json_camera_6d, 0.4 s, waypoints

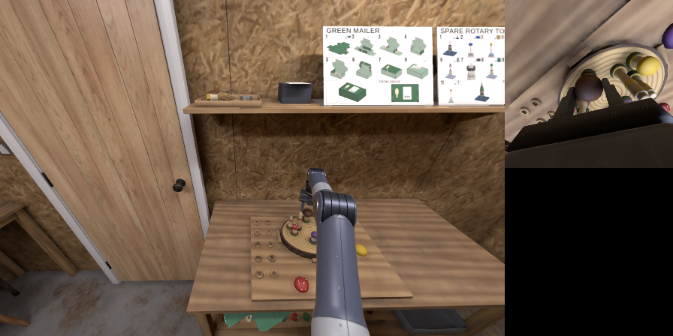R 295 231 891, 0 87 49, 94 16 -28, 50. Base. Camera 760, 0 -87 -49
{"arm": {"position": [0.295, 0.231, 0.891], "rotation": [0.328, -0.459, 0.826, 0.945, 0.162, -0.285], "gripper": 0.050}, "base": [0.000, 0.000, 0.000]}

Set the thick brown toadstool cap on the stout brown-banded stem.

{"arm": {"position": [0.295, 0.232, 0.892], "rotation": [0.320, -0.457, 0.830, 0.947, 0.163, -0.276], "gripper": 0.065}, "base": [0.000, 0.000, 0.000]}
